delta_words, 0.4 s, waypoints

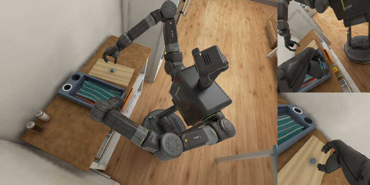R -140 711 700, 0 100 0, -97 0 24, 46, tips 15 16 125, 24 77 125, 7 78 125, -10 40 66, -21 39 60. L -49 690 300, 1 100 0, -42 0 -91, 13, tips 15 -27 124, 15 -67 126, 7 -44 75, -10 -40 66, -22 -39 59. Base. Camera 834, 8 85 53, 100 -9 0

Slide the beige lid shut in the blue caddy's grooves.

R left 4 down 3 away 5 tipaway 0 open 1t500499500i500500500m500500500r500500500l500500500 L left 4 down 1 away 5 tipaway 0 close 1i500501499m500500500r500499499l501500500 B500504498
